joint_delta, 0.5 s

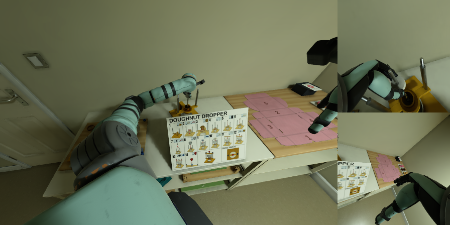R joints 137 46 -91 107 -110 92 -118, 405 10 482, 0 0 -100, 100 0 0, 81, tips 13 -10 103, 18 89 104, 3 90 105. L joints 33 62 -20 91 59 -104 135, 547 498 216, 36 -6 -93, -21 -98 -2, 31, tips 12 -16 104, 18 -60 105, 3 -59 105. Torso joints 320. Base. Head 52 41. Camera 71 68 655, 42 59 -69, 79 -61 -4

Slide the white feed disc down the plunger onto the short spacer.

L462452462445391615486485t501494499i499503500m500502499 B500500500
